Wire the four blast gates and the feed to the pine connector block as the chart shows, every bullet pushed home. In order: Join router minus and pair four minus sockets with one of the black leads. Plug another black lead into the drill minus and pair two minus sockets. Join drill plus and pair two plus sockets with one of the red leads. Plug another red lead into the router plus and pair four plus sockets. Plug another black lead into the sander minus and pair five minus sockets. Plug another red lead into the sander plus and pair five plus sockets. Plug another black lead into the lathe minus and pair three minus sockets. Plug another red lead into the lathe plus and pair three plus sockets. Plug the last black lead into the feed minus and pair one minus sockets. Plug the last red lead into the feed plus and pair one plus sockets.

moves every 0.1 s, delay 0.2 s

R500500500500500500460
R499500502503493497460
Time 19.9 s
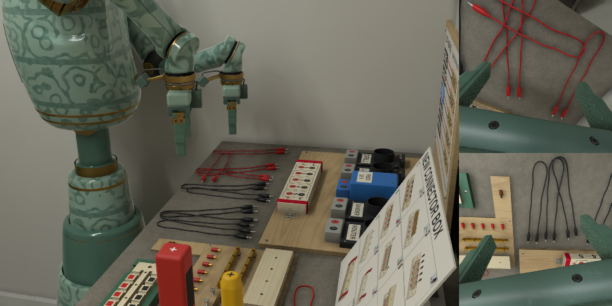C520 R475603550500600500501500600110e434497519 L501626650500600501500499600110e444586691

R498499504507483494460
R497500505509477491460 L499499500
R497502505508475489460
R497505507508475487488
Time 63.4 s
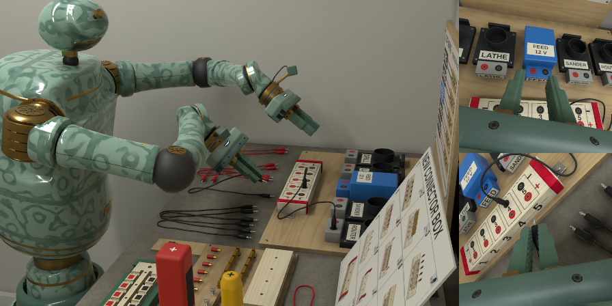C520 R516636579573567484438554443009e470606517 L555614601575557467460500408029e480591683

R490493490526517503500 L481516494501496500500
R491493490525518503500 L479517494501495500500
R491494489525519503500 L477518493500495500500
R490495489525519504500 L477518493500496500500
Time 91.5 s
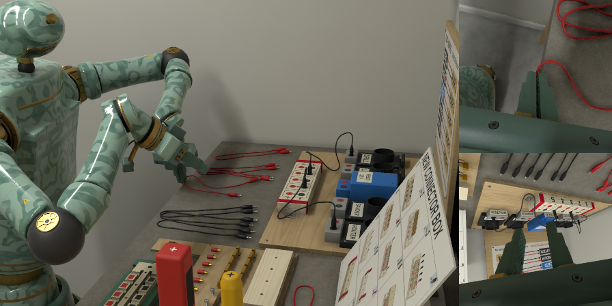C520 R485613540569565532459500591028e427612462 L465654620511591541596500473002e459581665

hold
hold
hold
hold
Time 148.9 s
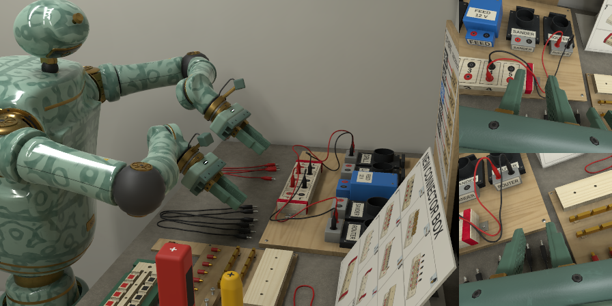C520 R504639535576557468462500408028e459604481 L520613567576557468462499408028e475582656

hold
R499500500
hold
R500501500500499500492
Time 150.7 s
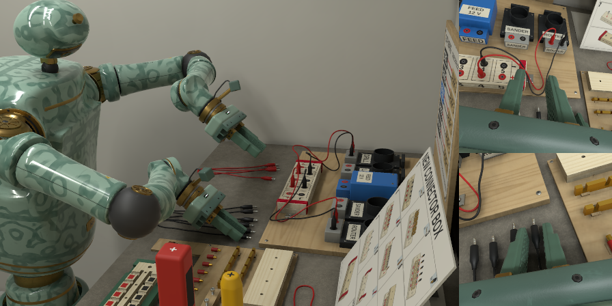C520 R505653535577557472466500406018e457610480 L518613565576557468462499408028e476581654

hold
R499497500501500500500
R499485500504501500500
R499472499508503500500
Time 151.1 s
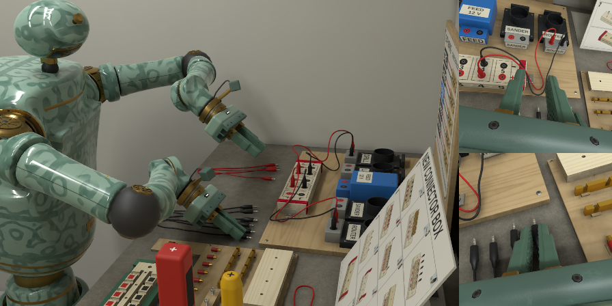C520 R505652535577558472466501406009e457610480 L518613565576557468462499408028e476581654

R498470498517507500500
R497475496525511500500
R495479494528513500500
R493483493528514502500
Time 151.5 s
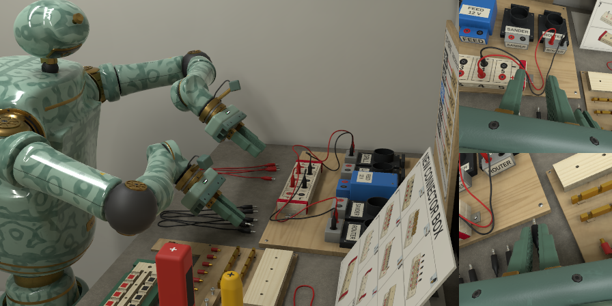C520 R505642535575563479457522412009e456606474 L518613565576557468462499408028e476581654

R492486493528514503500 L499500499
R492488492528515504500 L498503497
R492490490528515505500 L496510492500498500500
R491491489527516505500 L494516488500496500500
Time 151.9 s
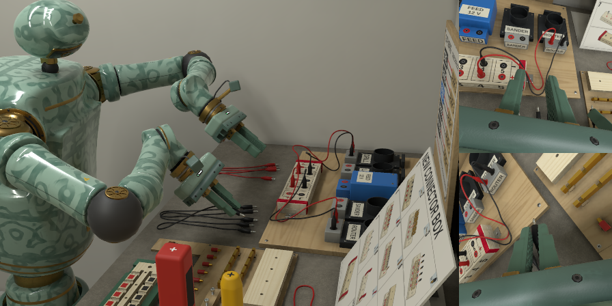C520 R501635531571570492440553440009e450605466 L518614564576557468462499408028e476582654

R490493489527516507500 L492519486500495500500
R490494489526516508500 L491520486500495500500
R490495489525517509500 L492520486500495500500
R489496488525517509500 L492519485500495500500
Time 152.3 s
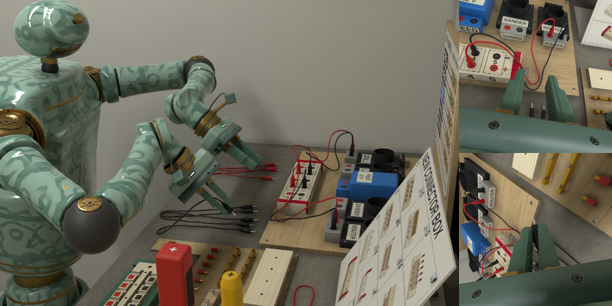C520 R497632527565576505426565481009e441605456 L515622559577557473468499405028e478585645

R489496488524517510500 L492520485501495500500
R489496488524518512500 L492520485501495500500
R489496488523518513500 L492520486500495500500
R489496488522518514500 L492519486500496500500
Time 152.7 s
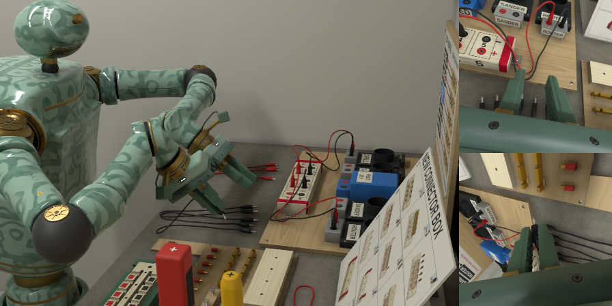C520 R493631522558580518419553525009e432604448 L512631552579558479475500403028e479590634

R489496488522519515500 L492519486500496500500
R489495488521518515500 L492519487500495499500
R489494488520518516500 L493517488500496499500
R490494490518517516500 L494512490500497500500
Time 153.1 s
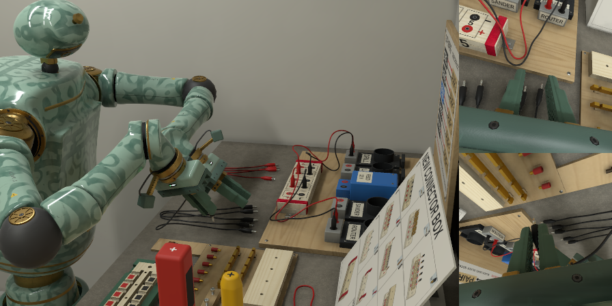C520 R487629516547582533425518563009e422601442 L508640546581557486482500402028e479596625

R494496494511511510500 L496507495
R498498498
hold
R500499501500500500500
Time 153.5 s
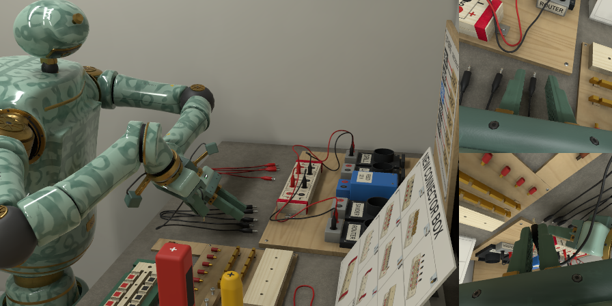C520 R485627514542582538433500574009e416599440 L507643544581557487485500401028e478598620

hold
L500499500
hold
hold
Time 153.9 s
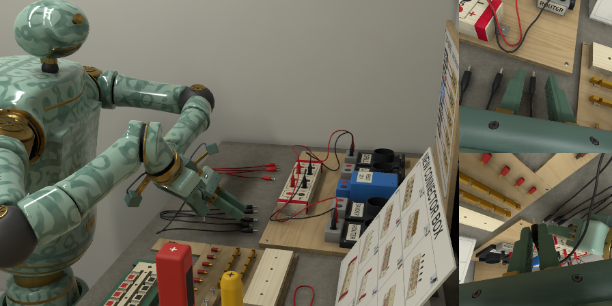C520 R485627514542582539433500574009e416599440 L507643544581557487484500401028e478598620

R499500500
hold
hold
L504511499500495500492
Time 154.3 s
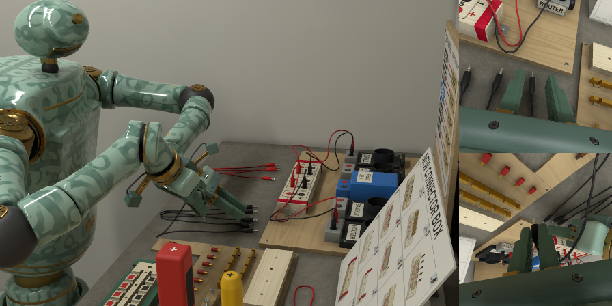C520 R485627514542582538433500574009e416599440 L507643544581557487484500401028e478598620

L509522498500490500500
L508521498
L503514499
L500509500
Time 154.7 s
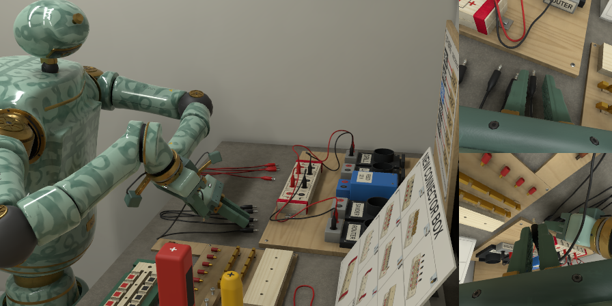C520 R485627514542582539433500574009e416599440 L510650543582558495493500400020e476602616

L499507500
L500504500
L500502501500499500500
L500501501
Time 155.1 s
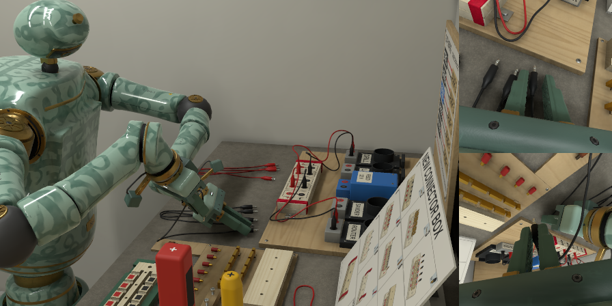C520 R485627514542582538433500574009e416599440 L510653543582557494493500400020e476604616

hold
L500501501500500500500
hold
hold
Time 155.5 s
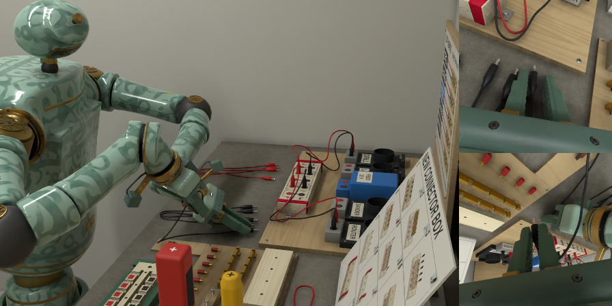C520 R485627514542582538433500574009e416599440 L510653543582557495494500400020e476604615

hold
hold
L501500501500496500500
L501499502500493500480
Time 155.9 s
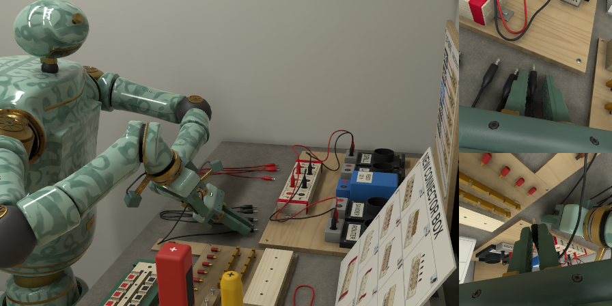C520 R485627514542582538433500574009e416599440 L510653543582557495494500400020e476604615

L501499502500495500500
L500499501
hold
R501498502 L499497500
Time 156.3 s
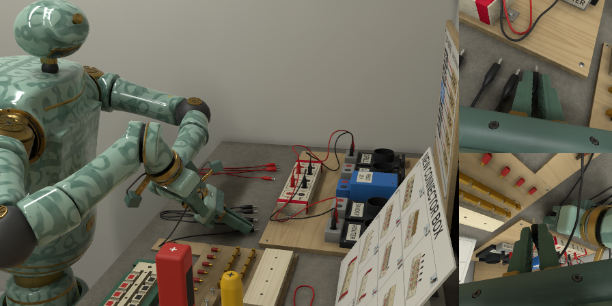C520 R485627514542582538433500574009e416599440 L510653544582557500500500400009e475605613

R511490507 L500485500
R521482513 L501471501498499501500
R528480517 L502463503489494503500
R530482518 L504460504478489504500
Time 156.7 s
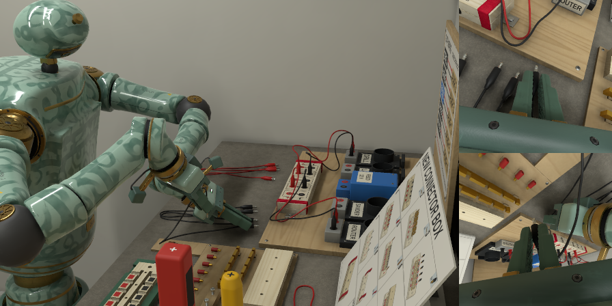C520 R491622518542582539433500574009e423599442 L510645544581558499502496400009e476602614

R530484519500501499500 L507464507473486505500
R530486519500502499500 L510468510473485506500
R532488519499504500500 L513473512473485507500
R532490519499505500500 L514479513474485508500
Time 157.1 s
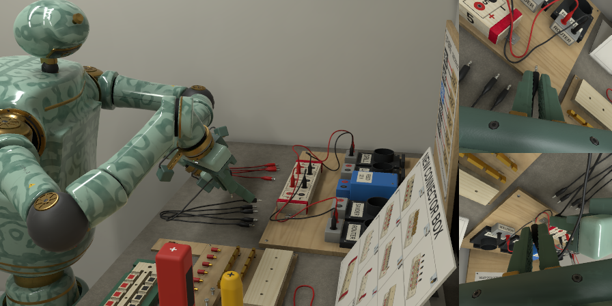C520 R505616525542582538434499575009e437598451 L514630547576564492524461411009e478598622

R533492520500505499500 L516482514474484509500
R533493520500505499500 L516484515474484509500
R533494520500505499500 L517487516475484509500
R533496520500506499500 L517490517476483510500
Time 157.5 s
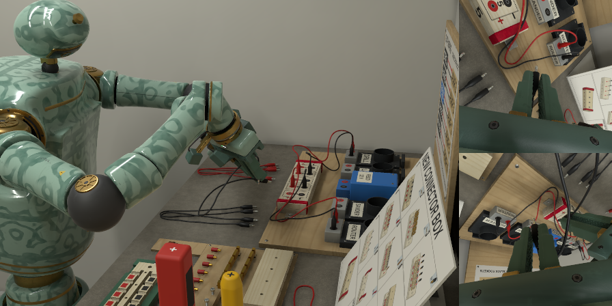C520 R518613532544583535439499579009e449595463 L520623552570570484546439436009e479598632

R533498520500506499500 L518492517477483511500
R533499519500506499500 L518493516477483512500
R533500519500506499500 L517495517477482512500
R533501520500506499500 L517497517478481513500
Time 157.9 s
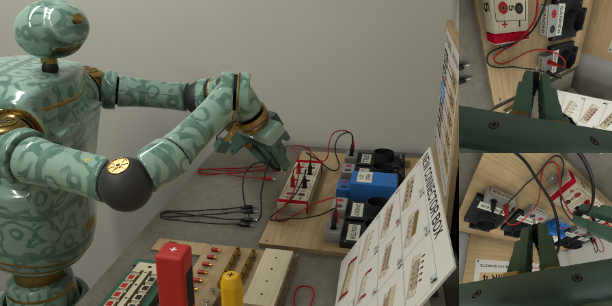C520 R532612539546583531445500584009e458593476 L528620559562575476570434473009e478600639

R532504519500507499500 L517499516479481513500
R533506519500507498500 L517500515479481514500
R532508519500507498500 L516502515480481514500
R532511519500508498500 L514503514481481515500
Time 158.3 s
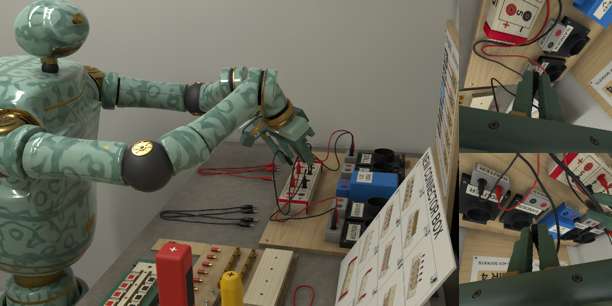C520 R547614547549583527453500588009e465591492 L536619566553578468585449514009e477603644

R529517516500509498500 L512506512482481516500
R525522514500509498500 L511508511482481517500
R515527508500507498500 L509510508483480517500
R507529504500505499500 L505512506485481516500
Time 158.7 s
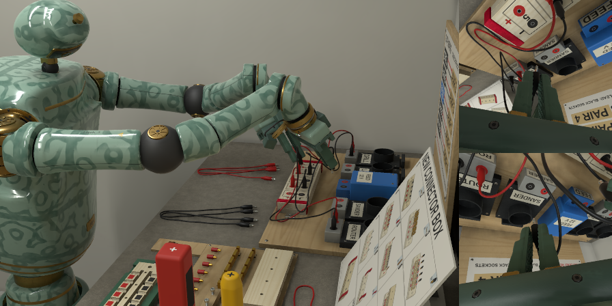C520 R560623555553583520465500594009e468590510 L543623571542581459583484553009e477604645

R502527500 L502519502491489510500
R500523500 L500526501
R500519500 L499526500500499500500
R500515499 L499522500
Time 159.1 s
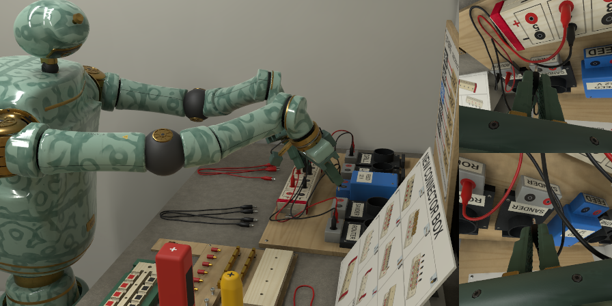C520 R562633555554582518468500595009e467595513 L544630572537582456576500565009e476609645

R499508499 L499512500500500500500
hold
L499500500
hold
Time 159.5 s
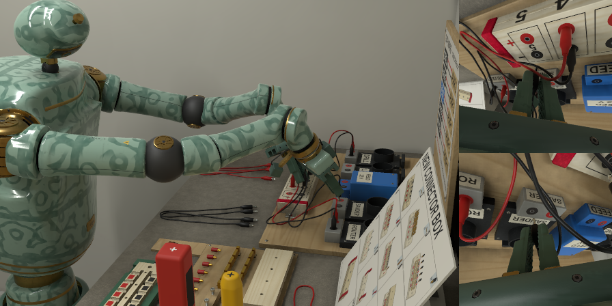C520 R562637555554582518468500595009e467598513 L544636572537582456576500565009e475612646

hold
hold
L499499499
hold
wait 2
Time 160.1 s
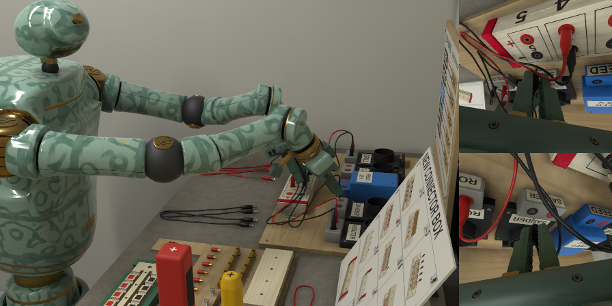C520 R562637555554582518468500595009e467598513 L544637572537582456576500565009e475612646

R500503501 L502503499
R500506501 L505506499
R500506500 L504506499
R500505499 L500504500
R500504499 L495502501
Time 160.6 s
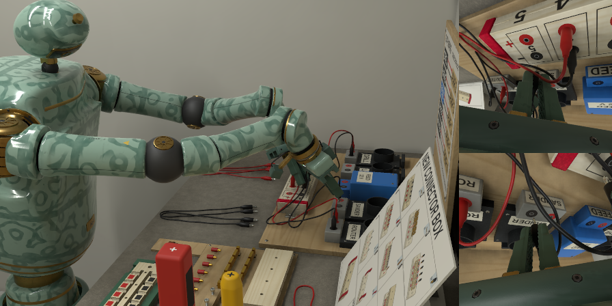C520 R562639555554582518468500595009e467598513 L545638572537582456576500565009e475613644

R499504500 L492500502
R499504500 L491500502
R499505501 L491500502
L490500503
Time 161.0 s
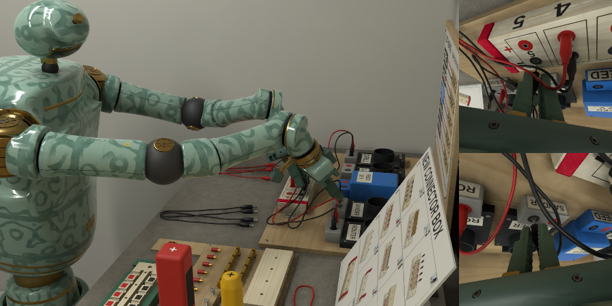C520 R562641555554582518468501595009e467599513 L544639572538582456576500565009e474614647

L491500503
R499502500 L495500502
L499499500
L505499498
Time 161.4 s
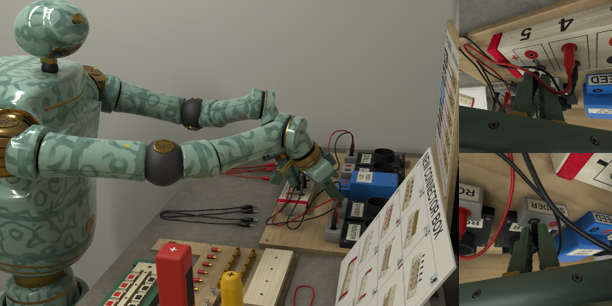C520 R562641555554582518468501595009e467600513 L540639574538582456576500565009e473615649

L509498498
L507499499
hold
L500502500
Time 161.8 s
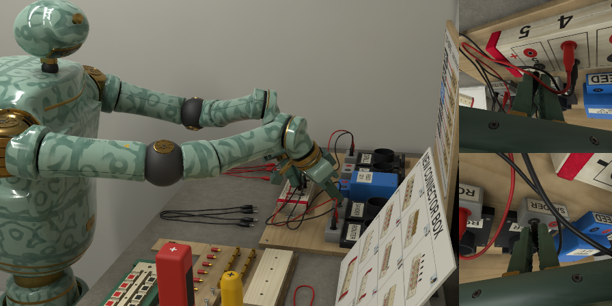C520 R562641555554582518468500595009e467600513 L542639573537582456576500565009e474614647

L499504500
L499505500
L500505500
L500504499
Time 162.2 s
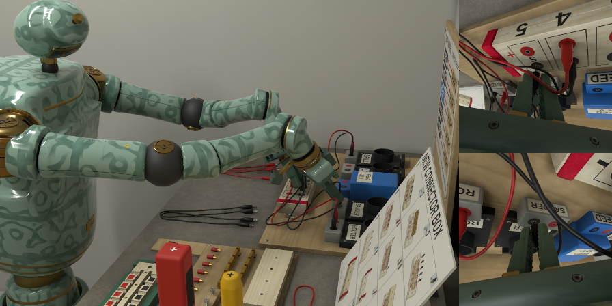C520 R562641555554582518468501595009e467600513 L543640573538582456576500565010e473615647

hold
hold
R499506501 L500508499501500501500
R499511501500500502500 L500512499501500502500
R500514501499500503500 L500514499501500502500
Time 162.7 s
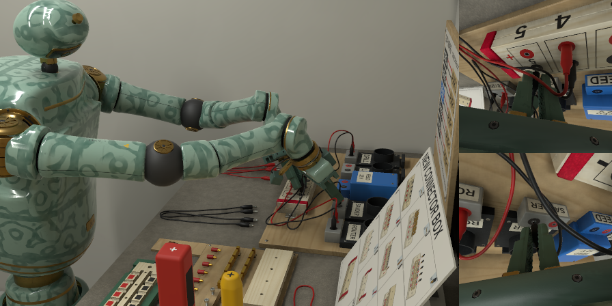C520 R562642555555582518468501595009e467600513 L543641573538582457576500565010e473615647

R500516501499500504500 L500516499502500503500
hold
L500511499
R499504501501499501500 L500505499500501501500
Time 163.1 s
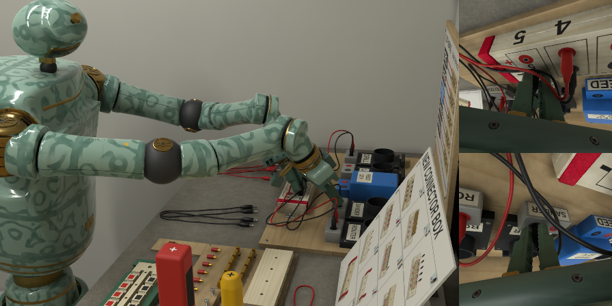C520 R562643555554582517468501595009e467600516 L543643573538582457575499566010e473615646

R499498501501499500500 L500498499499501500500
R499497501 L500497499499500500500
hold
hold
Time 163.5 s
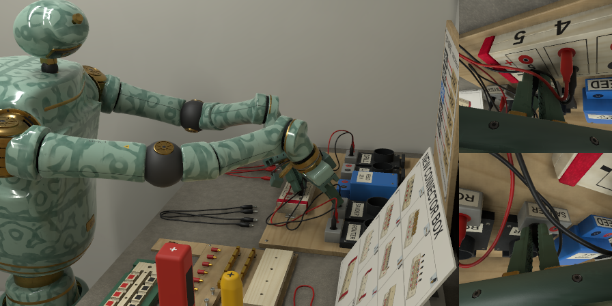C520 R562643555554582518468500595009e467601514 L543643573537582457576500565010e473616647

R499497501501500499510 L500498499499500499510
R499498501501500499507 L500499499499500499506
hold
R499500499 L498498502
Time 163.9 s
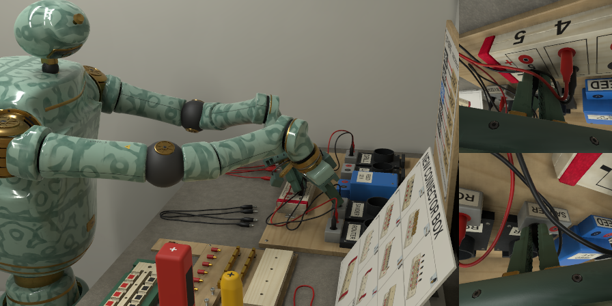C520 R562643555554582519468500595018e467601514 L543642573537582456576500565020e473616647

R496493498e501496491 L495487505
R492484496 L492475509501501500512
R490479496 L491471509504506498500
R490479496500500500512 L493474507508512495500
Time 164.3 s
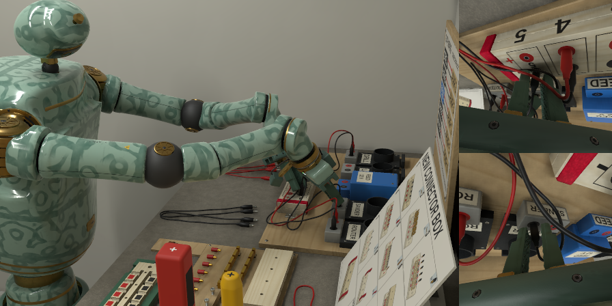C520 R560640554554582519468500595016e467599510 L541637575538582456576500565016e473613649

R491477497 L497479504512519493500
R491473497501499499500 L499482502515524492500
R488472496501499498500 L500485501516526492500
R484473494501499497500 L501488500515526492500
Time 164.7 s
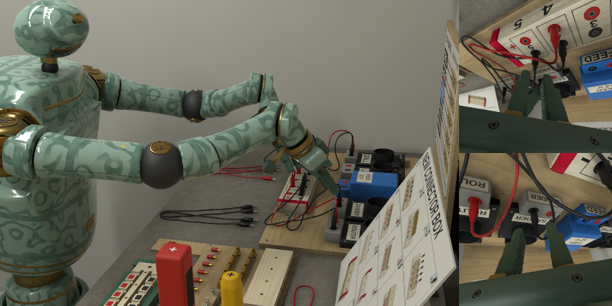C520 R557631553555582519468500595028e467596503 L540629577536584459587485547021e475606650

R480476494502498497500 L501490500515526492500
R477479493502498497500 L502491500515526492500
R474483492501498497500 L502492500515527493500
R472486492501498497500e492496471 L502493500514527493500
